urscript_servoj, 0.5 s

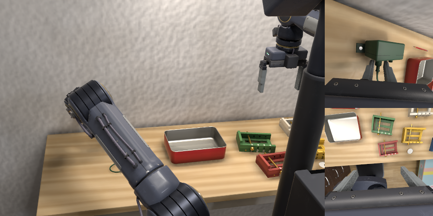R joints -11 9 12 82 -20 96 22, 404 -188 322, 0 0 -100, 0 -100 0, 110. L joints 23 51 7 60 11 63 -22, 627 295 42, 20 -52 -83, 0 -85 53, 23. Torso joints 424. Base. Camera -542 376 798, 86 -19 -47, -20 -98 3
servoj([-0.1883, 0.1642, 0.2146, 1.4363, -0.3568, 1.6793, 0.3880]) # right
rq_move(0) # right
servoj([0.4036, 0.8900, 0.1258, 1.0460, 0.1881, 1.0926, -0.3909]) # left
rq_move(202) # left
set_torso([0.424])
set_base([0.000, 0.000, 0.0000])

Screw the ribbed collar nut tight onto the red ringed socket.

servoj([-0.1887, 0.1641, 0.2147, 1.4373, -0.3578, 1.6793, 0.3889]) # right
servoj([0.6094, 1.0760, 0.3050, 0.8496, 0.4237, 1.3501, -0.5026]) # left
rq_move(218) # left
set_base([0.000, 0.000, 0.0006])
